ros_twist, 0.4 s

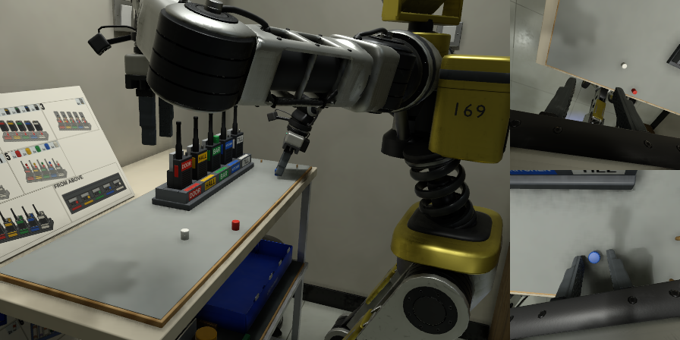R 426 -249 831, 31 15 -94, 42 -91 0, 34. L 350 336 1039, 0 0 -100, 33 -94 0, 54. Base. Camera -120 833 1180, 48 -83 -28, -86 -51 4

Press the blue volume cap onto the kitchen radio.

right_twist: {linear: {x: 0.000, y: 0.000, z: -0.001}, angular: {x: 0.00, y: 0.00, z: 0.00}}
right_gripper: {position: 0.000}
left_twist: {linear: {x: 0.000, y: 0.000, z: 0.000}, angular: {x: 0.00, y: 0.00, z: 0.00}}
left_gripper: {position: 0.054}
cmd_vel: {linear: {x: 0.000, y: 0.000}, angular: {z: 0.000}}
